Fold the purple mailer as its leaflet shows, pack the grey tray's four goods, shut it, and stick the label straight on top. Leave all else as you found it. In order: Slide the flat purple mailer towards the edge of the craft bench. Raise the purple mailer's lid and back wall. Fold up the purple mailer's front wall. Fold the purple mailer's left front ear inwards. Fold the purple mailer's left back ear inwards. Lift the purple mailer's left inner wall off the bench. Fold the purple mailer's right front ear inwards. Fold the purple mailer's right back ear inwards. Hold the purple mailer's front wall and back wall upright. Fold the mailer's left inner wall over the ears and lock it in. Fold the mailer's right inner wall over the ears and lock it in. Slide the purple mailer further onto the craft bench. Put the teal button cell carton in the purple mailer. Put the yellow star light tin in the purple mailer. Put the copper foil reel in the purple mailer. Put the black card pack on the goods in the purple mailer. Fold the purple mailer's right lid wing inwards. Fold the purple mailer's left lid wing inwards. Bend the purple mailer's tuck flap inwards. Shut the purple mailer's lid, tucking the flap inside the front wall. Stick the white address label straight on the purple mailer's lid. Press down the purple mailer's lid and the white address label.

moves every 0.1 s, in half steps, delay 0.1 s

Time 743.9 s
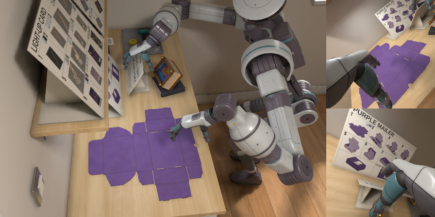C545 R469783607500600499401500516119t521487652i530630654m506630654e529753711 L533780483500600500599500486119t521513652i530370654m506370654e641798454

hold
R500498500 L500496500
R500490500e503478502 L500488500e497494500
R500476500e505458504 L500478500e494486501
R502462501e508444503 L502468501e494476501
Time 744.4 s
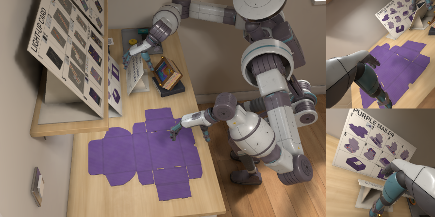C545 R469781607500600500401500515119t521487652i530630654m506630654e529752711 L533779483500600500599500486119t521513652i530370654m506370654e641798453

R502458501e509440501 L502460501e494468501
R500448500e509432501 L500450500e493460500
R500442500e509430501 L500442500e490454497
R500440500e509432501 L500442500e491454496
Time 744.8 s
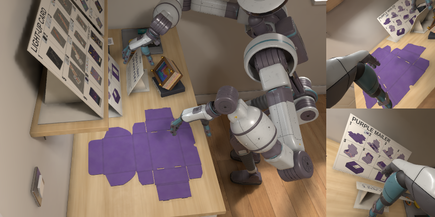C545 R469771607500600500401500515119t521487652i530630654m506630654e531739712 L533770483500600500599500486119t521513652i530370654m506370654e639791453

R500448500e507438500 L500448500499500502500e494458498
R500454500e507444500 L498454499e496460499
R500456500e507446500 L498456499e496460499
R499454502500500503500e507446500 L500454500e496460499
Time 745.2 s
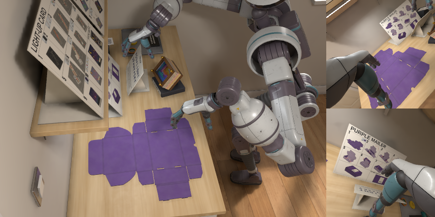C545 R470760607500600499401500515119t521487652i530630654m506630654e532726712 L533759483499600499599501486119t521513652i530370654m506370654e637782453

R499454502e507446500 L500454500e496460499
R500450500e508444499 L500452500e494458498
R500450500e508442499 L500452500e494458498
R500456500e508446499 L500456500e497460500
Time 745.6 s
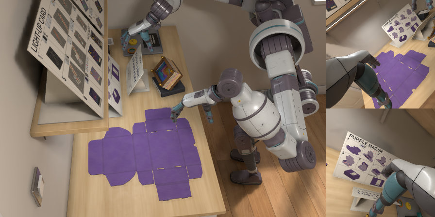C545 R469750607499600500401499515119t521487652i530630654m506630654e534715712 L533749483499600499599501486119t521513652i530370654m506370654e636774453

R500452500e508442499 L500452500502500501500e496458499
R500454500e508446499 L500454500e496462499
R500458500e508450499 L500458500e494464501
R500462500e508452499 L500460500e498464503
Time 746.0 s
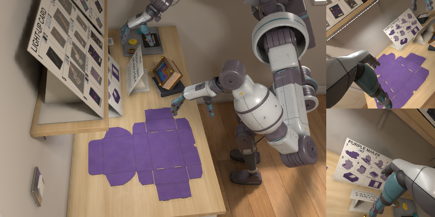C545 R469741607499600500401499515119t521487652i530630654m506630654e535703711 L533740483499600500599501486119t521513652i530370654m506370654e635765452

R500454500e511442498 L500454500e497458500
R500454500e511442498 L502456501e499458502
R500458500e512444497 L502458501e499460502
R500460500e514444498 L500460500e498462503
